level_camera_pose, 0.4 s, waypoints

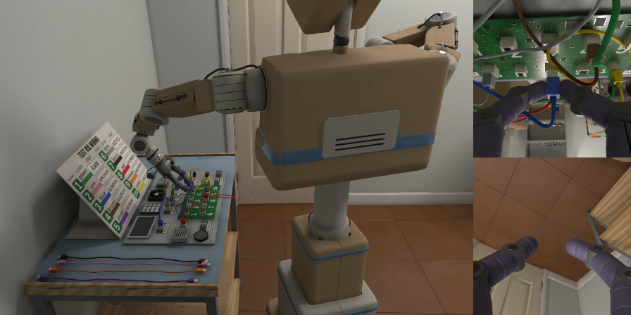R 438 541 1277, -7 98 16, -89 0 -45, 26, tips 0 -21 146, 0 21 147. L -211 694 1167, 65 76 -4, 5 0 100, 5, tips 0 12 145, 0 -10 145. Base. Camera 772, -2 45 89, 100 5 0
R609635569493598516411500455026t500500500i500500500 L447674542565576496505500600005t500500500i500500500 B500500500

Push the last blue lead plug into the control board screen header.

Rt500499500i500501500 L447675541564576497505500600000t500485493i500524487
